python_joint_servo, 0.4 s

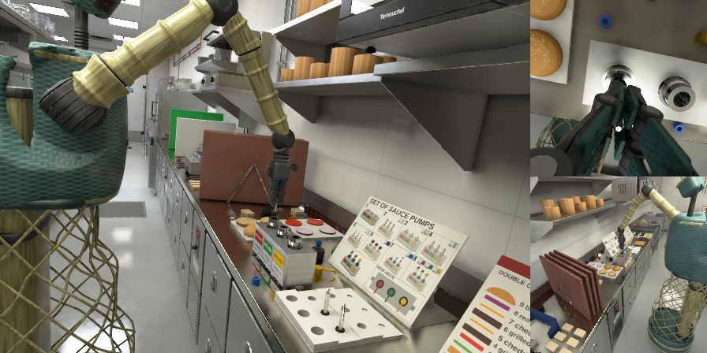R joints 135 -2 7 104 -6 -31 13, 738 -148 220, 0 1 -100, -3 -100 -1, 4. Torso joints 832. Base. Camera 294 -1322 544, 31 93 -19, 95 -29 11
arm.servo_j([2.360, -0.030, 0.117, 1.818, -0.110, -0.542, 0.230])
arm.gripper.move(0.004)
torso.move(0.832)
base.move(0.000, 0.000, 0.000)

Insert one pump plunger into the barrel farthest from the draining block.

arm.servo_j([2.346, -0.031, 0.116, 1.812, -0.110, -0.534, 0.229])
arm.gripper.move(0.000)
